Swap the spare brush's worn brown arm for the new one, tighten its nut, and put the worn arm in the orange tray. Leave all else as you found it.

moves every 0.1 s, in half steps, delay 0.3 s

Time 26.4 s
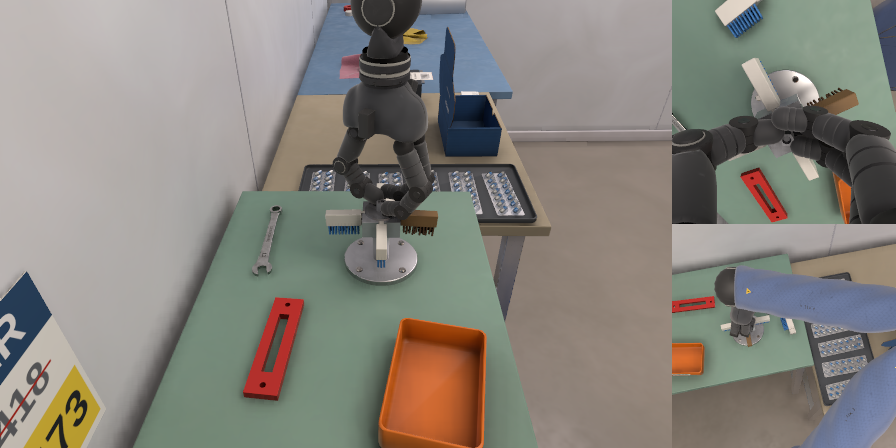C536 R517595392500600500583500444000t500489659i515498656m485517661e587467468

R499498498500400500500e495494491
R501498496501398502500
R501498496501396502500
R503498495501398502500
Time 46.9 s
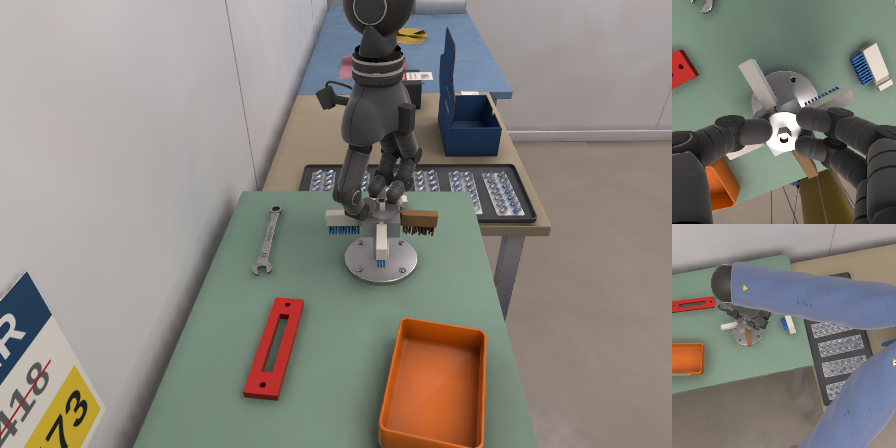C536 R514594391499600500566500575020t500478659i515520660m485521660e585469467

R509496502500600500500e497526520
R510498499499598498500
R510498497499596498500
R509498495500596500500
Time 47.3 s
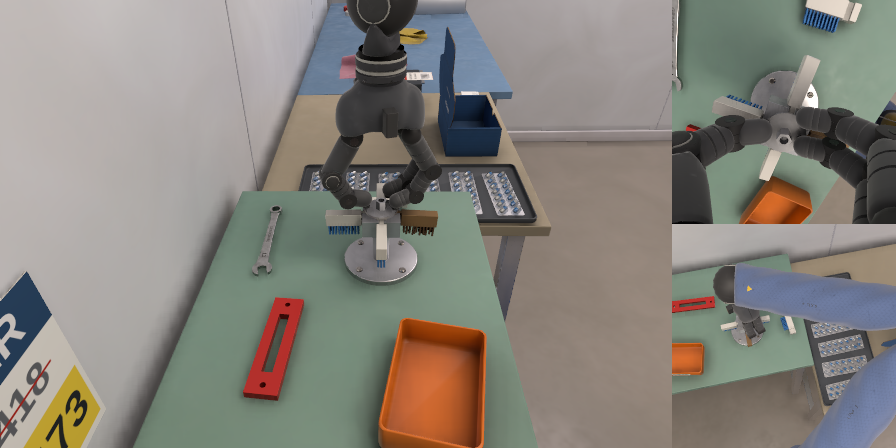C536 R515595392499600500598501522020t500478659i515520660m485521660e585472470

R509496495500596500500
R509498495499596498500
R507498496499596498500
R506498492500594500500
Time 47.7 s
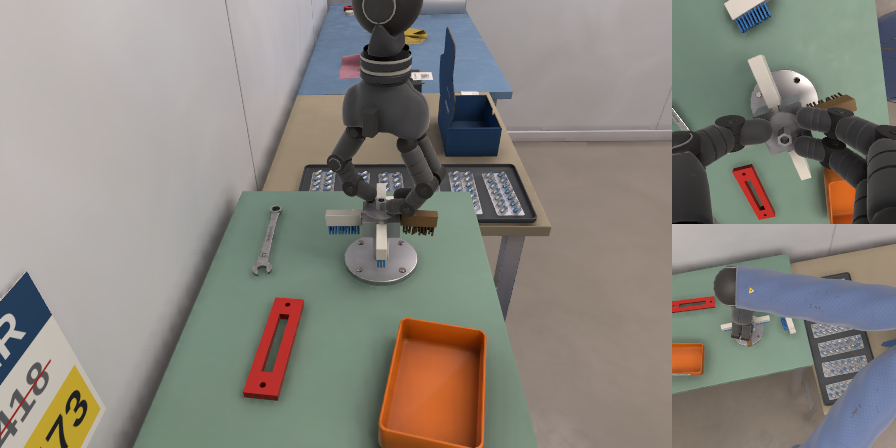C536 R517595392499600500584501446020t500478659i515520660m485520660e584475473

R505496490500596500500e492518509
R505496490500596500500
R504498493499596498500
R502496491499596498500
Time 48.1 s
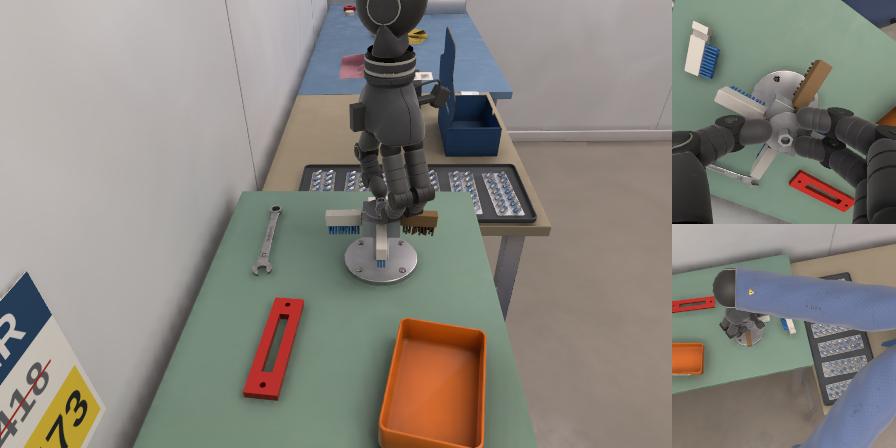C536 R518595391499600500529500404020t500478659i515520660m485520660e584477474

R502496491500596500500
R500498492500596500500
R498498492498596501500e492518509
R498496492498594501500e490518507
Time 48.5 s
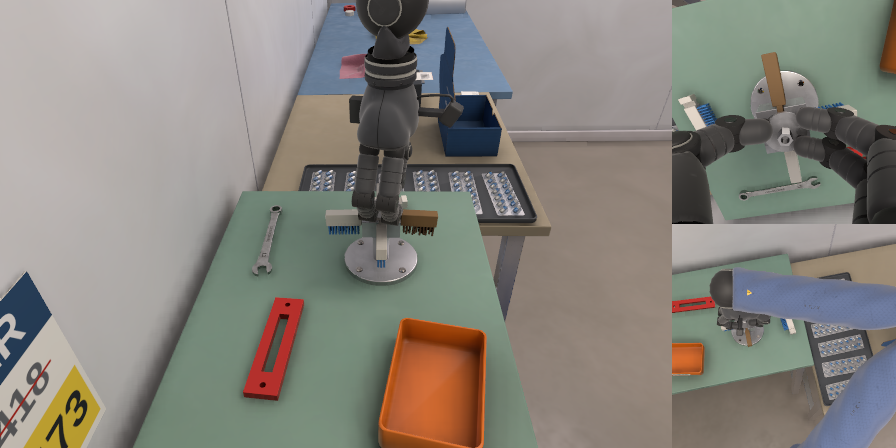C536 R518594390500600500468500405020t500478659i515520660m485520660e582478474

R498496494500586500500e500488492
R499498496500572500500e504478484
R499496496500546500500
hold
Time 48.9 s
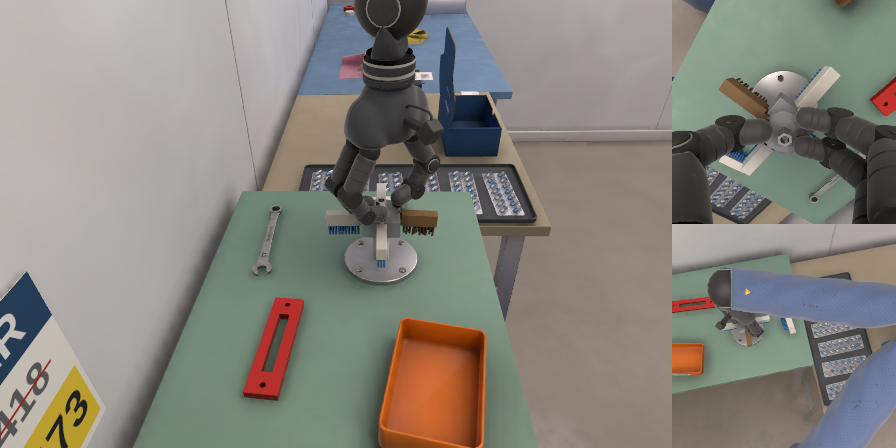C536 R517595388500600500411500455020t500478659i515520660m485520660e580480474

hold
hold
R503498497500502500500t500502500i500498500m500497500
Rt500504500i500495500m500495500
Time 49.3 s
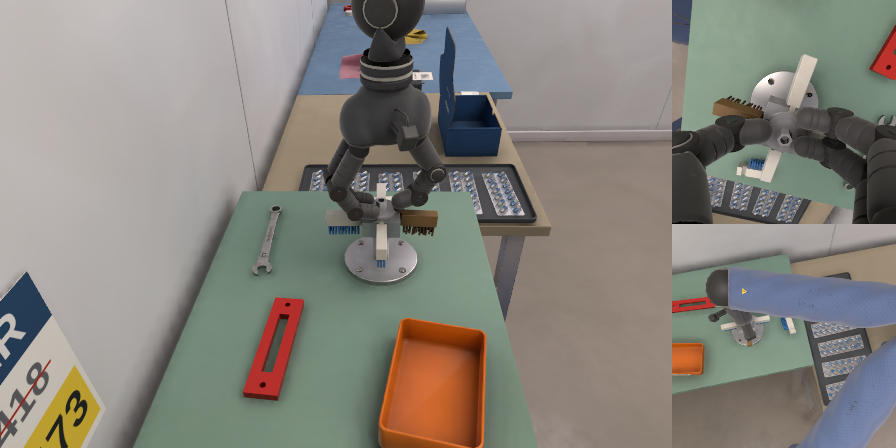C536 R517595388500600500402500481020t500478659i515520660m485520660e581476471

R504498499500502500500t500504500m500495500
R502498499500502500500t500504500i500495500m500495500
Rt500504500i500495500m500499500
Rt500504500i500495500
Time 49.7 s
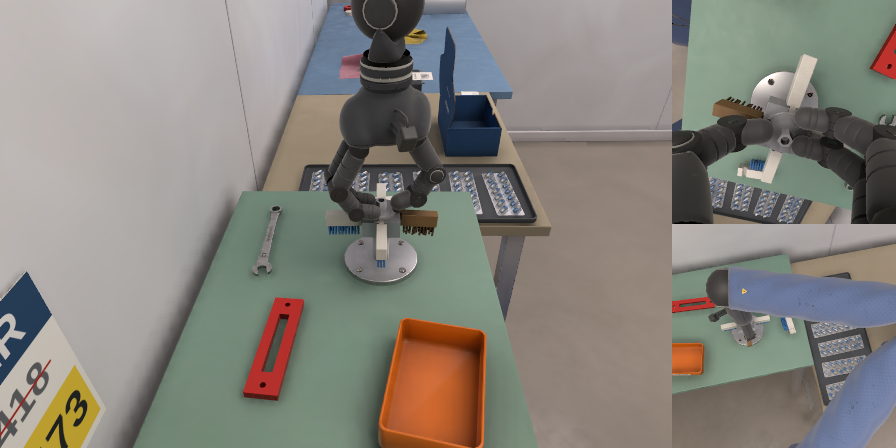C536 R517595388500600500402500482015t500480659i515517660m485517660e581476471

Rt500504499i500495500
Rt500504500i500495500m500501500
Rt500504500i500495500
R504498499500498500500t500503498i500497499m500496498
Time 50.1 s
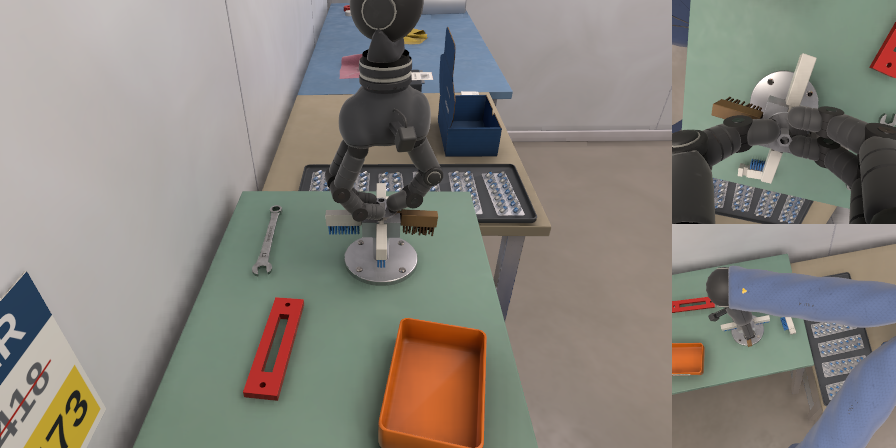C536 R517595388500600500401500483007t500485659i515512660m485516660e580477471

R504498499500486500500t500511492i500492494m500488494
R504498499501468502500t500517487i500488491m500482490
R504496501501444502500t500514490i500491494m500485492
R507496502500424500500t500513491i500496498m500484493
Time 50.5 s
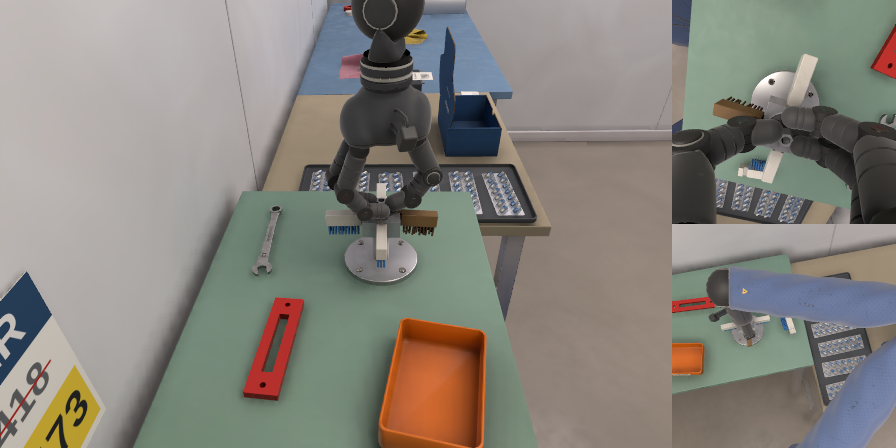C536 R517595388500600500402500481002t500487659i515507659m485517660e581477471

R505496503500410500500t500515490i500495498m500482492e513482494
R506496505500402500500t500518487i500492496m500480490
R506496505501400502500t500521484i500491494m500478488
R504498505501400502500t500523482i500489493m500476486
